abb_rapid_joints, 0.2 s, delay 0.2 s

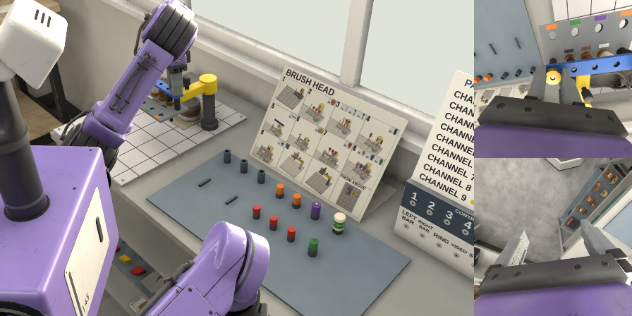R joints 150 52 57 121 -17 -109 93, 379 -189 333, 0 0 -100, 0 100 0, 94. L joints 142 20 -86 95 64 -81 -54, 183 687 260, 1 0 -100, -43 90 0, 26. Torso joints 748. Base. Camera 398 -591 1001, -2 79 -61, 100 3 0
T_ROB_R: MoveAbsJ [150.3,52.1,57.0,120.8,-17.2,-108.7,92.6], vmax, fine, tool0;
T_ROB_R: g_MoveTo 94.0;
T_ROB_L: MoveAbsJ [141.8,19.5,-86.3,94.9,63.6,-81.3,-54.2], vmax, fine, tool0;
T_ROB_L: g_MoveTo 26.2;
Set_torso [747.8];
Set_base [0.0,0.0,0.0];

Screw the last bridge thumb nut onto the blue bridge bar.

T_ROB_R: MoveAbsJ [150.3,52.0,57.1,120.6,-17.1,-108.7,92.6], vmax, fine, tool0;
T_ROB_L: MoveAbsJ [150.3,20.5,-82.6,94.5,51.7,-76.5,-108.8], vmax, fine, tool0;
T_ROB_L: g_MoveTo 0.4;
